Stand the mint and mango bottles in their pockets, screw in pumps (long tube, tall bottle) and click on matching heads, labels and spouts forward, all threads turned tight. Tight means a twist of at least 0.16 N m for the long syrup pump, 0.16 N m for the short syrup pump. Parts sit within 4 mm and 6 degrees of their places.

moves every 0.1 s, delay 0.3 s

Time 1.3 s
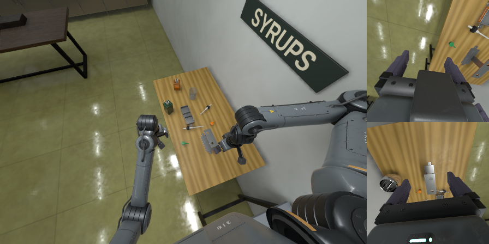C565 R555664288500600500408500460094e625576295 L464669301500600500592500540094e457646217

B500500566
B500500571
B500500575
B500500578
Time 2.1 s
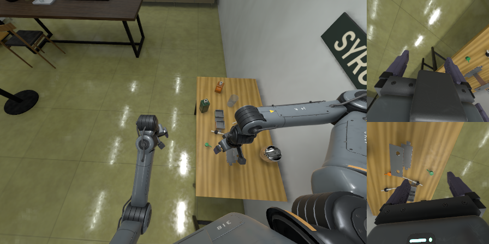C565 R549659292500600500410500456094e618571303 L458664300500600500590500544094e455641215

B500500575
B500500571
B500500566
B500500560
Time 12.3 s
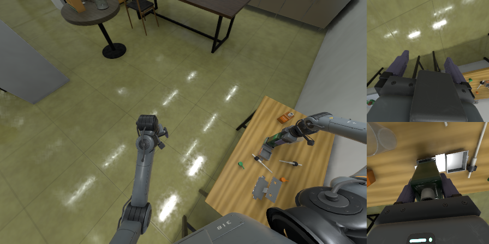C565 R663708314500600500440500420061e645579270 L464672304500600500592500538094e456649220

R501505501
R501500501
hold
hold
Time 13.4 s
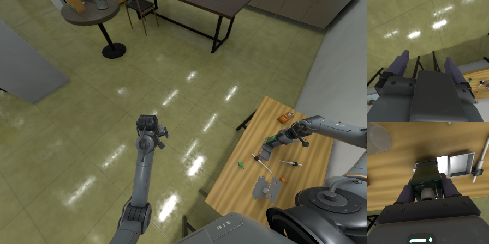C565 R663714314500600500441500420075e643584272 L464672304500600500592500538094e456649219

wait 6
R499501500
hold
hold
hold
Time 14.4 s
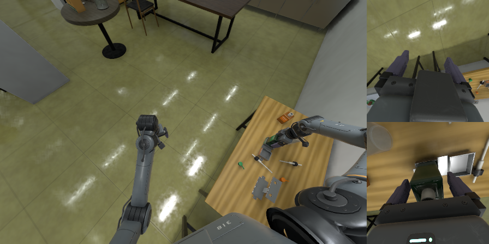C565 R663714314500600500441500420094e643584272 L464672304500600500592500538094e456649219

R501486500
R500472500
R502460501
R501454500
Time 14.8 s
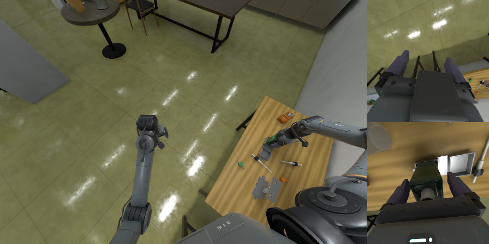C565 R663714314500600500441500420094e643584272 L464672304500600500592500538094e456649219

R500450500
R500450499500500500500
R500450500
R500451500
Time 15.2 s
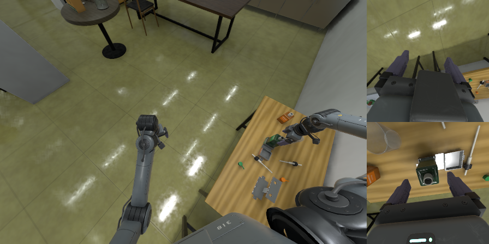C565 R663696314500600500441500420094e646571268 L464672304500600500592500538094e456649219

R500451500
R500451500
R500453500
R500458500
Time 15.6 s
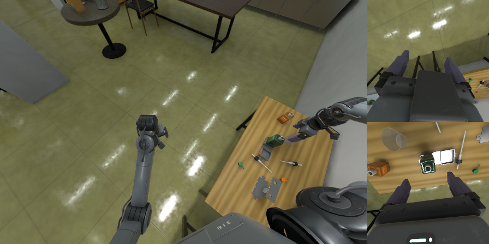C565 R663674314501600500441501420094e648555260 L464672304500600500592500538094e456649219

R499467500
R500477500
R500488500
R500496500
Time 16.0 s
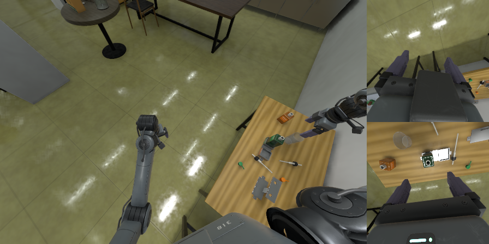C565 R663654314501600500441501420094e647544253 L464672304500600500592500538094e456649219

hold
hold
B500500501
B500500511
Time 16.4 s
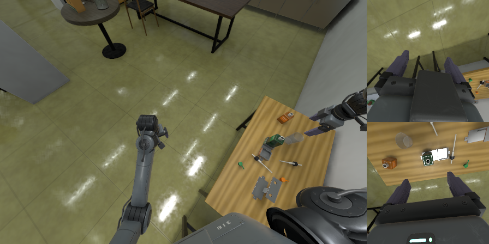C565 R663649314500600500441500420094e646540252 L464672304500600500592500538094e456649219

B500500528
B500500544
B500500552
B500500550
B500500539
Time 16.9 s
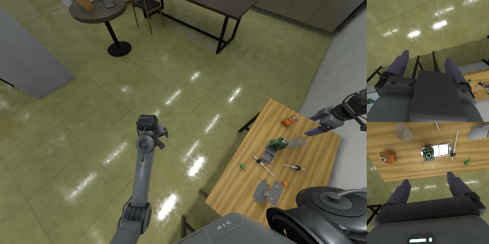C565 R660646314500600500443500418094e645537251 L461669297500600500591500541094e456645212

B500500520
hold
hold
R500500500
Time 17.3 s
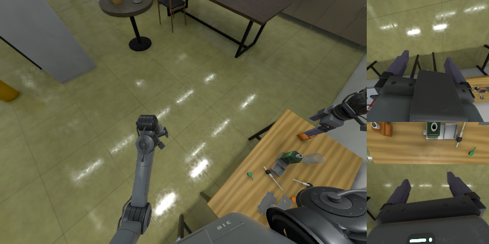C565 R662649313500600500441500419094e646541250 L463672303500600500592500539094e455649218

hold
hold
hold
hold
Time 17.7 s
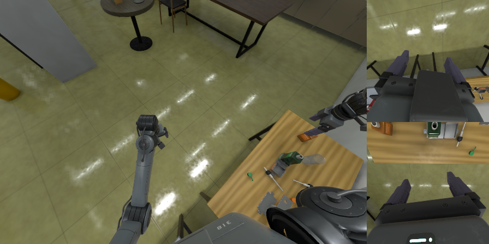C565 R663649312500600500440500420094e646541250 L464672303500600500592500538094e455649218

R500503500 L500503500
R500507500e500507500 L500507500e500507500
R500512500e500513500 L500512500e500513501
R500515500e500516499 L500515500e500517501
R500518500e500518500 L500518500e500519500
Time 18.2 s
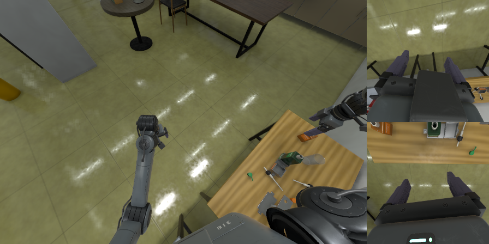C565 R663650312500600500440500420094e646541250 L464673303500600500592500538094e455649218

R500522500e500521501 L500522500e500521499
R500526500e501524501 L500526500e500522498
R500525500e501523501 L500525500e500521498
R500522500e500520500 L500522499e500520499
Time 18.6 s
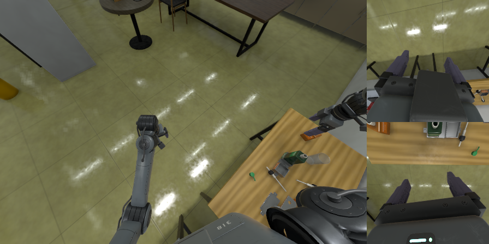C565 R660649310500600500440500420094e643539248 L461672301500600500592500538094e452647216

R500520500e500519500 L500520500e500520500
R500520500e500520500 L500520500e500520500
R500519500e500519499 L500519500e500520500
R500518500e500519499 L500518500e500520501
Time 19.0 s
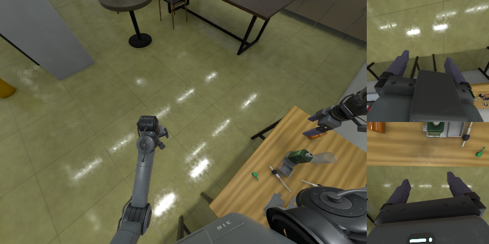C565 R664651312500600500441500419094e648542250 L466675301500600500592500539094e458649216

R500519500e500520499 L500519500e500520501
R500519500e500520500 L500519500e500520500
R500521500e500520500 L500521500e500520500
R500520500e500520500 L500520500e500520500
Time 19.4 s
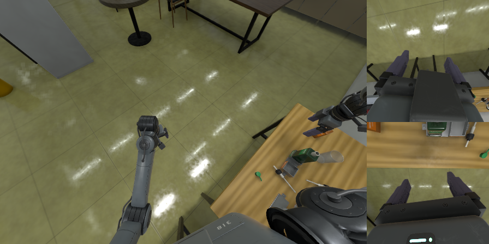C565 R664649312500600500441500419094e647538250 L465672301500600500592500539094e457646216

R500519500e500520500 L500519500e500520500
R500520500e500520500 L500520500e500520500
R500520500e500520500 L500520500e500520500
R500519499e500519500 L500519500e500520500
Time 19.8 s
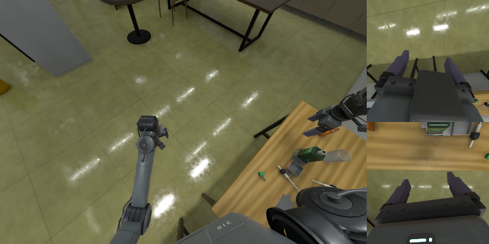C565 R662646311500600500441500419094e646536249 L464669299500600500592500539094e456643214

R500520500e500520500 L500520500e500520500
R500521500e500520500 L500521500e500520500
R500521500e500520500 L500521500e500520500
R500520500e500520500 L500520500e500520500
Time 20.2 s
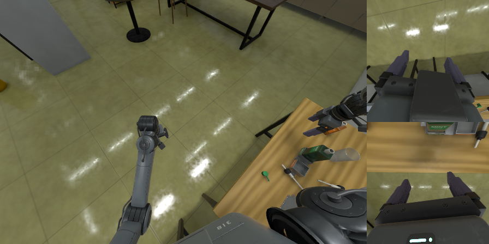C565 R666649311500600500440500420094e649538249 L467672303500600500593500538094e458646217

R500519500e500520500 L500519500e500520500
R500519500e500520500 L500519500e500520500
R500519500e500520500 L500519500e500520500
R500520500e500520500 L500519500e500520500
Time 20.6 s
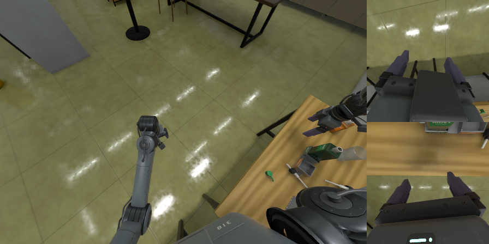C565 R664649311500600500440500420094e647539250 L465672303500600500593500538094e456646218

R500520500e500520500 L500519500e500520500
R500519500e500519500 L500519500e500520501
R500516500e499518499 L500517500e500520501
R500512500e499515498 L500513500e500518502
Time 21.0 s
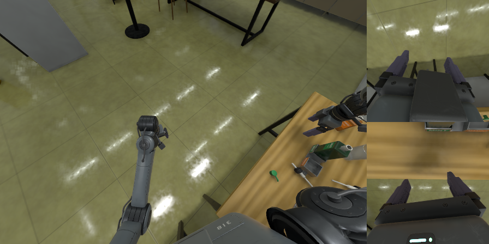C565 R661646313500600500440500420094e645537251 L463669304500600500592500538094e454644219

R500508500e500510499 L500508500e500511501
Le500504500
hold
hold
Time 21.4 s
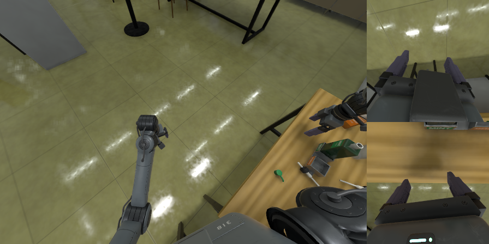C565 R663648312500600500441500420094e646540249 L464671302500600500592500539094e456648217

R510498502501496498497
R521494503501491495500 L500501500
R531490505502487493500
R536487506502485492500
R538487505501484491497
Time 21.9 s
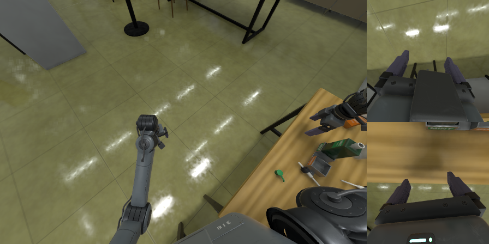C565 R663647311502600501444502417094e642538249 L461671301500600500592500538094e452647216

R538487506501484491500
R538487506501484491497
R538487506500484491500
R538487506499484490497
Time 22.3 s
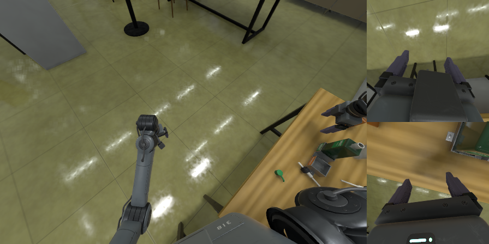C565 R678641313514599505466509407088e641535250 L461671301500600500592500538094e452647216

R538487506499484490500
R538487506499484490500
R538487506499485490500
R537486506498485490500
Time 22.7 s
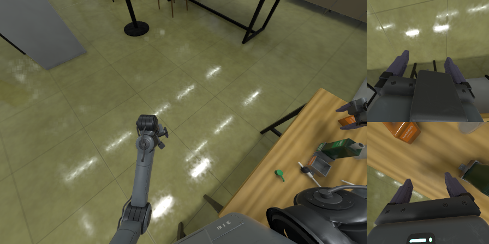C565 R693636316524597508488512401082e640534253 L461671301500600500592500538094e452647216

R537486506497485489500
R536487506497486489500
R534490505497487490500
R528499504498490493500
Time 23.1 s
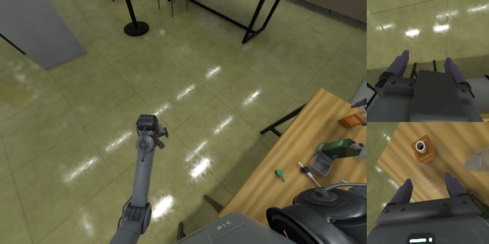C565 R710630318536592513513509401082e639535256 L461671301500600500592500538094e452647216

R520509504498494495500
R511511503
R504509501500499499500
R501505500
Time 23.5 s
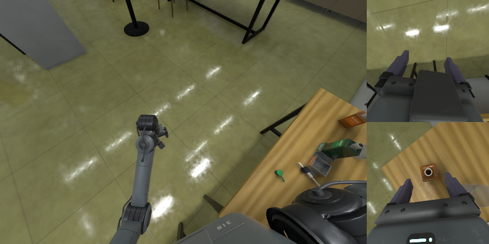C565 R724626321545588517533502406082e639539261 L461671301500600500592500538094e452647216

hold
hold
hold
hold
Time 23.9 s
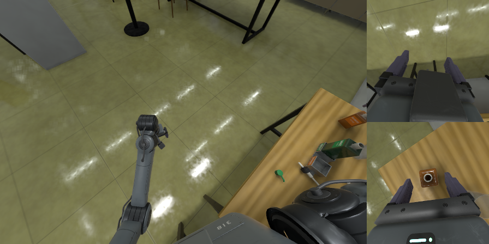C565 R727630321547587517535500406082e640543262 L461671301500600500592500538094e453647216

R504515501
R508530503
R508540504
R509539505500500500476
R508533503
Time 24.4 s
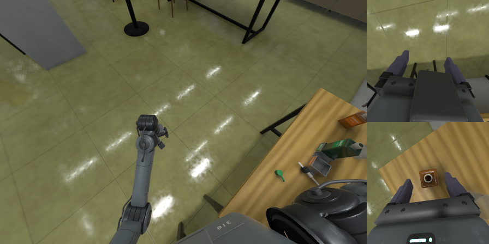C565 R728635322547587517535500406082e641549264 L461671301500600500592500538094e453647216

R506523501
R504511500501500499500
hold
R499504500500500500500
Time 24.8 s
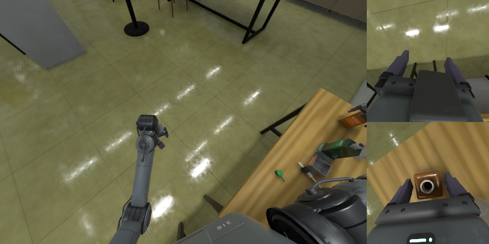C565 R732649323546587517535500406076e641563267 L461671301500600500592500538094e453647216

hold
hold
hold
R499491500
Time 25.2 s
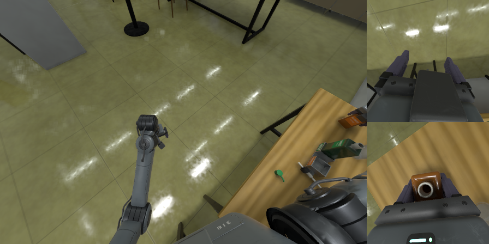C565 R733651323547586518535500406061e641566268 L461671301500600500592500538094e452647216

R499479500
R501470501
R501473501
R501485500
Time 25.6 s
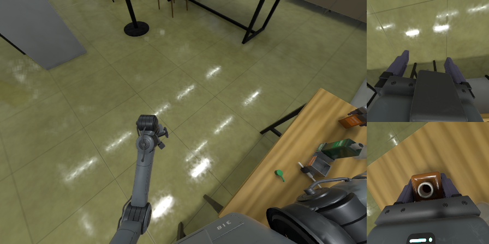C565 R732650323547587517535500406061e641565268 L461671301500600500592500538094e452647216

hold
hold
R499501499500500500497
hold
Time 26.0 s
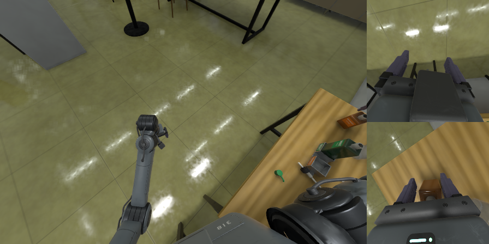C565 R733640323547587518535500406059e641557267 L461671301500600500592500538094e452647216

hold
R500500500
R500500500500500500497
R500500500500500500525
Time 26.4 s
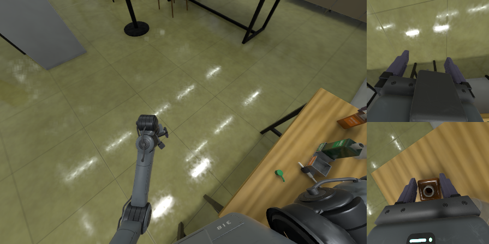C565 R733640323547587518535500406058e641557266 L461671301500600500592500538094e453647216

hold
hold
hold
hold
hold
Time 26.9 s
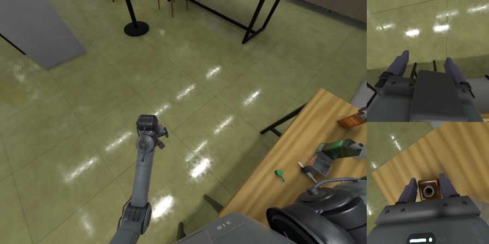C565 R732640323547587518535500406058e641557266 L461671301500600500592500538094e453647216

hold
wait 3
R497514499
R495527498500500500476
R494529497
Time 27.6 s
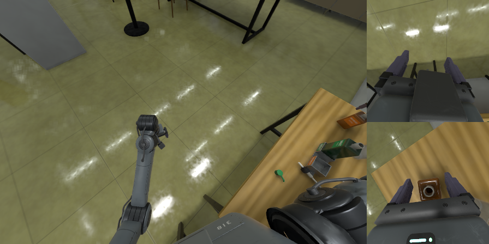C565 R732640323547587518535500406082e641557266 L461671301500600500592500538094e453647216

R496521498
R498512499
hold
hold
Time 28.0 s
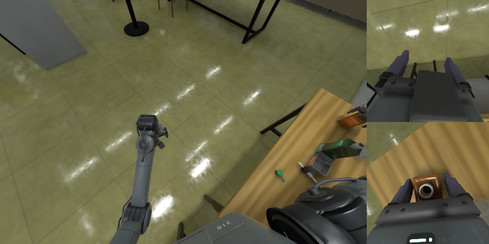C565 R731650322547587518535500406072e642560266 L461671301500600500592500538094e453647216

hold
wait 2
R500489500500500500505
R500477500
R501470501
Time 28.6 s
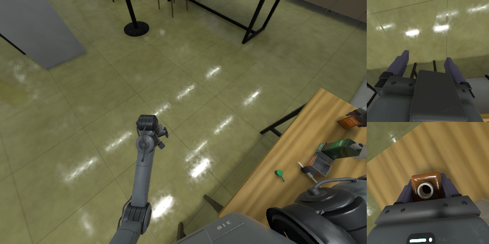C565 R730651322547586518535500406061e642561266 L461671301500600500592500538094e452647216

R501473501
R501483500
hold
R500499500
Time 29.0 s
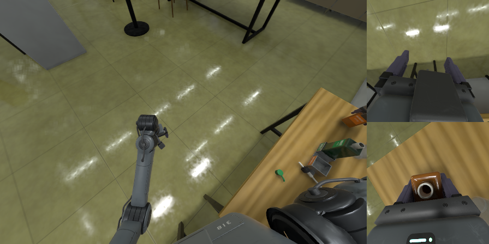C565 R730643322547587518535500406060e641554265 L461671301500600500592500538094e453647216

hold
hold
hold
hold
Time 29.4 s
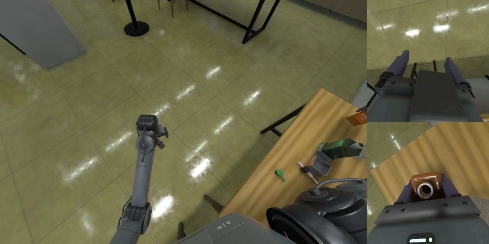C565 R730640322547587518535500406060e641553265 L461671301500600500592500538094e453647216

hold
R500497500 L500498500
R500490500e500491500 L501491500e500491500
R501481500e500482500 L501483501e500482500
R501475501e500477500 L501477501e500478501
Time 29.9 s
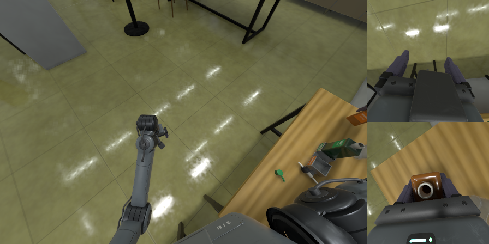C565 R730640322547587518535500406060e641553265 L461671301500600500592500538094e453647216

R500473501e499476500 L501474501e500479502
R500475500e499477500 L500477500e500479501
R501479500e500479500 L500480500e500480500
R501482500e500482501 L500483500e500480499
